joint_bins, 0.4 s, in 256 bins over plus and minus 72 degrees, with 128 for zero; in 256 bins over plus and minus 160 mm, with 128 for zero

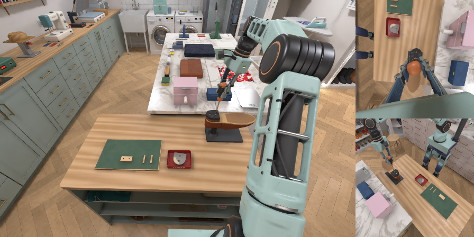R joints 18 45 12 56 4 83 -120, 640 -69 335, -1 23 -97, 94 34 7, 31. Torso joints 446. Base. Camera 1 136 766, 72 1 -69, 2 -100 0

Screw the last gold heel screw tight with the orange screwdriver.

121 108 113 162 141 94 204 0 128 128 128 128
